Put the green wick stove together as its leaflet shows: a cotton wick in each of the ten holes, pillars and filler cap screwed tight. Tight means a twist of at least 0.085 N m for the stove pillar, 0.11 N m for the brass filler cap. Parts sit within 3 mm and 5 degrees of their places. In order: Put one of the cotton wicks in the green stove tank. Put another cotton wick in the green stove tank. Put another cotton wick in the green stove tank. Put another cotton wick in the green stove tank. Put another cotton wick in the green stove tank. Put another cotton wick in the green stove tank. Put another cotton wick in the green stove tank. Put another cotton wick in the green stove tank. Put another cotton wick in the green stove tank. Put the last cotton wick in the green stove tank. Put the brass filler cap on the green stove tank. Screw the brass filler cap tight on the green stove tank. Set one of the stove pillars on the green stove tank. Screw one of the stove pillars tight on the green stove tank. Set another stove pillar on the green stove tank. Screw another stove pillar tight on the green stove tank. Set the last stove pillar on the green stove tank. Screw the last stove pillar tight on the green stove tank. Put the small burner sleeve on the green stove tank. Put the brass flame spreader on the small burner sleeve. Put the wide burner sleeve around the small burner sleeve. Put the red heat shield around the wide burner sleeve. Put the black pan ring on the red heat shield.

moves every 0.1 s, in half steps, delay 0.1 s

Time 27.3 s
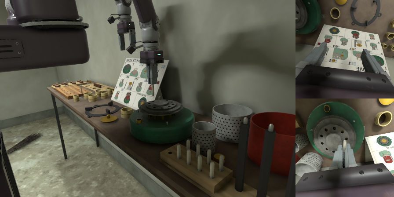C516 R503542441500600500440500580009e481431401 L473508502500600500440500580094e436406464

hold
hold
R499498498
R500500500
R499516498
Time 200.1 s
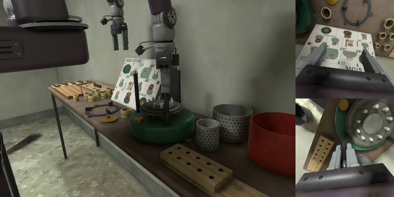C516 R514542406500600500529500596015e491422385 L463508511500600500440500580094e431405469

R500500497500622500500
R502500496500620500500
R501500494500622500500
R499500496500624500500
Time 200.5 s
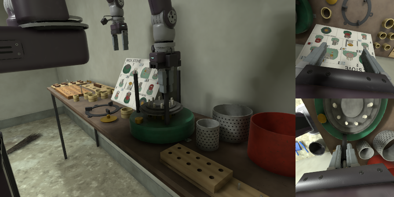C516 R514542406500600500596500529015e491422385 L463508511500600500440500580094e431405469

R499500496500614500500
R499500496500572500500
R499500496500530500500
hold
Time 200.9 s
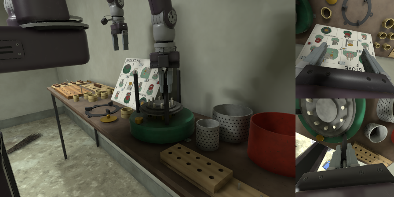C516 R514542406500600500597500476015e491422385 L463508511500600500440500580094e431405469

hold
R499498496498498501510
R499498496498498501508
hold
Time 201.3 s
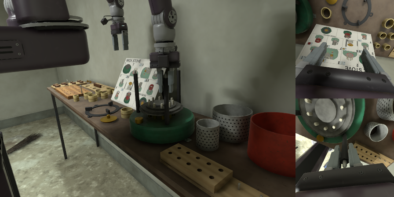C516 R514542405500600500597500475025e491422385 L463508511500600500440500580094e431405469

hold
R499500498502492499500
R499500498502450499500
R497498500500406500500
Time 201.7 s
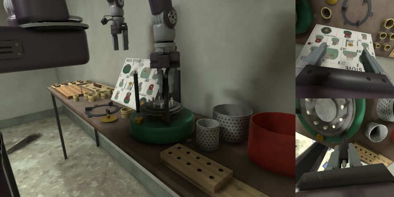C516 R514542405500600500598500481023e491422385 L463508511500600500440500580094e431405469

R498498501500382500500
R500498500500378500500
R500498497501376502500
R499498498501376502500
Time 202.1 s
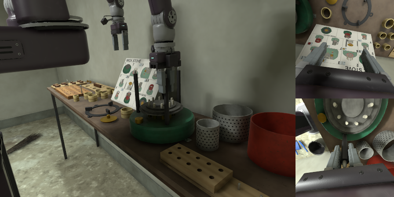C516 R514542406500600500580500560023e491422385 L463508511500600500440500580094e431405469

R499500498500376500500e497504497 Le500502503
R499500498500374500500
R499498498500376500500
R497498497500376500500
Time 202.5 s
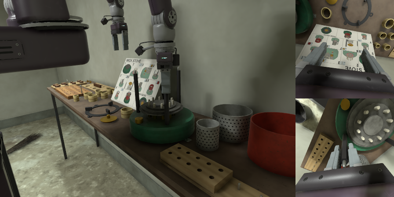C516 R514542406500600500503500600023e491423385 L463508511500600500440500580094e431405469

R499498498501376502500
R499498498501376502500
R500500497500376500500
R500500497500378500500
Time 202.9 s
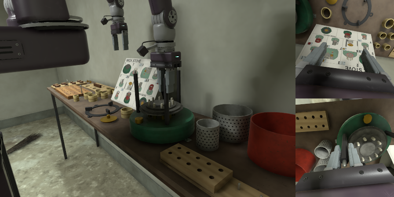C516 R514542406500600500417500556023e491422385 L463508511500600500440500580094e431405469

R499498498500376500500
R499498498500378500500
R499498498500374500500
R499498498500376500500
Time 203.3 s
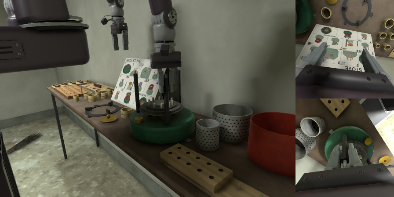C516 R514542406500600500402500480023e491422385 L463508511500600500440500580094e431405469

R499498498500378500500
R499498498501378502500
R499498498501378502500
R497500497502378499500e496504495 Le500502503
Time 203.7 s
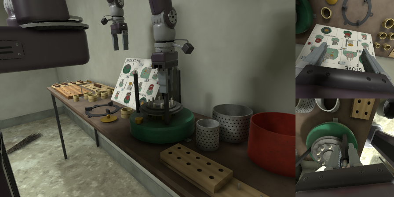C516 R514542406500600500454499411023e491422385 L463508511500600500440500580094e431405469

R497500497502398499500
R499498498500422500500
R500498497500448500500
R500498497500468500477
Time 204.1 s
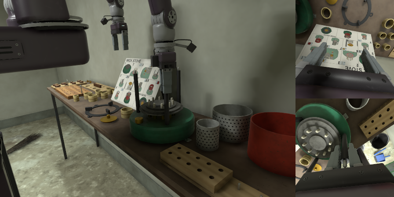C516 R514542406500600500520499402023e491422385 L463508511500600500440500580094e431405469

R499498498500486500500
hold
hold
R499500498500508500500
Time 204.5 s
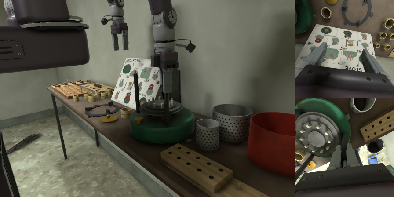C516 R514542406500600500530500404015e491422385 L463508511500600500440500580094e431405469

R499500498500550500500
R499500498500594500500
R499500498500616500500
R499500498500620500500
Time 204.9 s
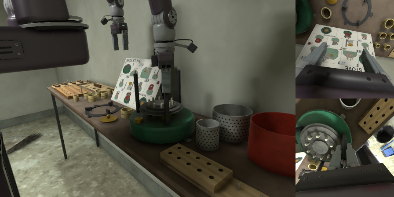C516 R514542405500600500486500401015e491422385 L463508511500600500440500580094e431405469

R499500498500622500500
R499500498499622498500
R499500498499620498500
R499500498498622501500
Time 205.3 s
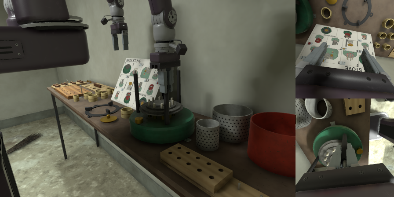C516 R514542405500600500415500448015e491422385 L463508511500600500440500580094e431405469

R499500498498622501500
R499500498498622501500
R499500498498622501500e496504498 Le503502503
R499500498498620501500
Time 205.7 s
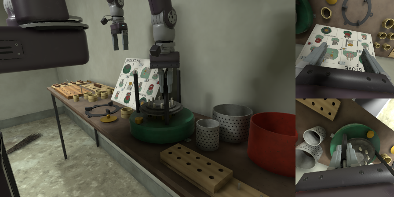C516 R514542405500600500406500533015e491422385 L463508511500600500440500580094e431405469

R499500498500620500500
R499500498500620500500
R499500498500622500500
R499500498500622500500
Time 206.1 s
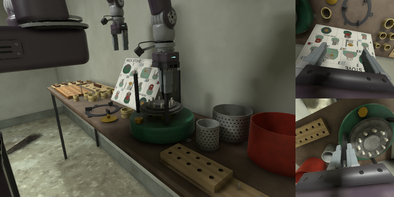C516 R514542405500600500464500593015e491422385 L463508511500600500440500580094e431405469

R499500498500622500500
R499500498500620500500
R500500497500620500500
R500500497500622500500
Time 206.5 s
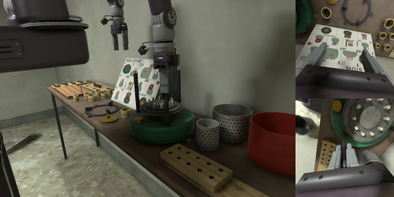C516 R514542406500600500558500581015e491422385 L463508511500600500440500580094e431405469

R499500498500620500500
R499500498500620500500
R500500497500622500500
R500500497500612500500
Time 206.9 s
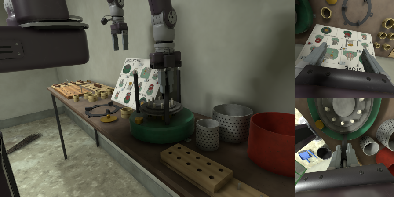C516 R514542406500600500598500518015e491422385 L463508511500600500440500580094e431405469

R499500498500572500500
R499500498500528500500
hold
hold
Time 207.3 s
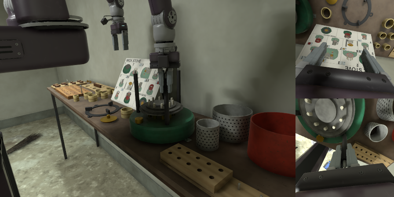C516 R514542406500600500597500475015e491422385 L463508511500600500440500580094e431405469

R499500498500500500510
R499500498500500500508
hold
hold
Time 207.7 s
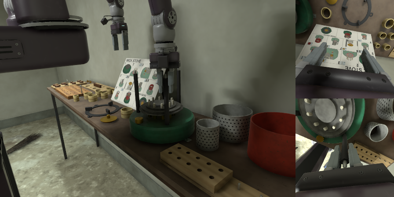C516 R514543406500600500597500475023e491422385 L463508511500600500440500580094e431405469

R499498498500490500500
R499498498500450500500
R499498498500406500500e496504495 Le503502500
R499498498500382500500
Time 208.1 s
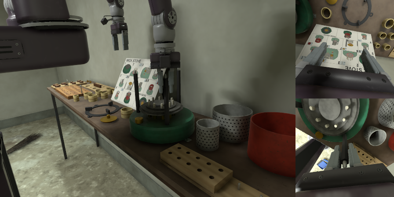C516 R514543406500600500600500499023e491422385 L463508511500600500440500580094e431405469

R497498497500378500500
R499498496501374502500
R500498497501374502500
R499500498500376500500
